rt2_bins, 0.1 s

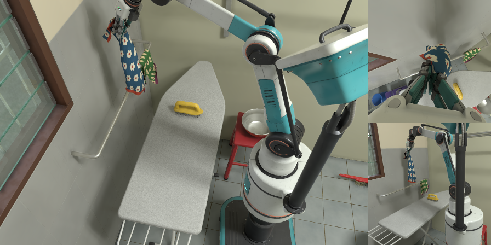R 722 -292 1457, 49 -9 -87, -62 -73 -27, 3. Camera 346 804 2213, 7 -64 -77, -100 -8 -3

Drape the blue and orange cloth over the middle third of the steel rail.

0 135 125 128 123 128 137 244
